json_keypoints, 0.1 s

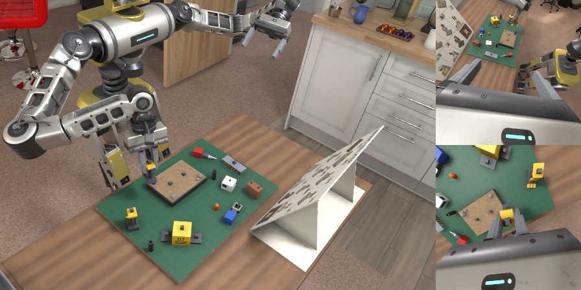R 377 -250 944, 20 -7 -98, -35 -94 0, 23. L 385 271 1142, 3 -80 -59, -100 -4 0, 110. Base. Camera 920 -766 1666, -41 65 -64, 79 60 10
{"right": {"points": [352.9, -240.7, 1060.9, 384.5, -229.3, 943.6, 369.2, -269.8, 943.6]}, "left": {"points": [381.1, 367.4, 1213.0, 319.6, 268.5, 1141.8, 449.5, 273.2, 1141.7]}, "base": [0.0, 0.0, 0.000]}

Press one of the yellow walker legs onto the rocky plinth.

{"right": {"points": [362.6, -211.0, 1065.1, 389.4, -206.3, 947.8, 385.3, -225.9, 947.7]}, "left": {"points": [380.9, 367.5, 1212.9, 319.4, 268.6, 1141.8, 449.3, 273.3, 1141.7]}}
